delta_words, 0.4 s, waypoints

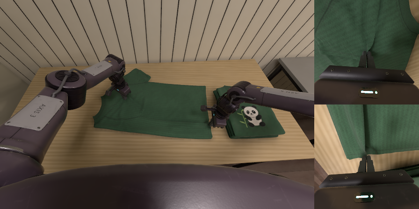R 304 685 297, 0 100 1, 12 -1 99, 3. L -212 703 489, 0 100 0, -80 0 60, 2. Base. Head 0 58. Camera 735, 0 85 53, 100 0 0

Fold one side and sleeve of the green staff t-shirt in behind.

R right 1 down 6 away 5 ccw 1 open 2 L down 1 tipaway 0 close 1 B501500500 E499500
